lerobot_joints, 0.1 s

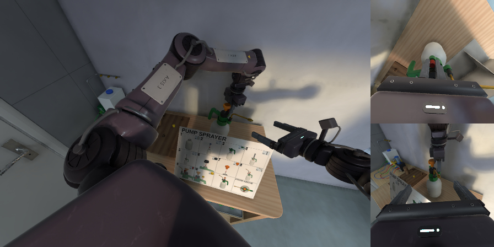R joints 104 39 -118 106 0 11 -89, 536 73 346, 25 89 -37, 96 -27 0, 110. L joints 108 23 -130 54 -72 32 -80, 635 279 247, 1 0 -100, -35 -94 0, 13. Torso joints 844. Base. Head 48 48. Camera 108 58 714, 44 50 -75, 75 -67 0
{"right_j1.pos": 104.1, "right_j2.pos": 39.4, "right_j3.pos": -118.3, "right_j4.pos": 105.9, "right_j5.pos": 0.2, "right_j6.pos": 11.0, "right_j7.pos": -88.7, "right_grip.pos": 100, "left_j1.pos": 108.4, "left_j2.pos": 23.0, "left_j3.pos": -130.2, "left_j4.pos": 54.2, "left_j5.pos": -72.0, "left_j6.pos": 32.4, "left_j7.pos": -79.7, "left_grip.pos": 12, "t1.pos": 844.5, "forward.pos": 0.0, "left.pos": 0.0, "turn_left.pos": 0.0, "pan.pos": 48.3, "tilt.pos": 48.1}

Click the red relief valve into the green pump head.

{"right_j1.pos": 104.0, "right_j2.pos": 39.2, "right_j3.pos": -118.3, "right_j4.pos": 105.5, "right_j5.pos": 0.1, "right_j6.pos": 11.2, "right_j7.pos": -88.5, "right_grip.pos": 100, "left_j1.pos": 106.4, "left_j2.pos": 22.8, "left_j3.pos": -130.3, "left_j4.pos": 53.6, "left_j5.pos": -70.6, "left_j6.pos": 31.8, "left_j7.pos": -79.4, "left_grip.pos": 6, "t1.pos": 844.0, "forward.pos": 0.0, "left.pos": 0.0, "turn_left.pos": 0.0, "pan.pos": 48.2, "tilt.pos": 48.1}
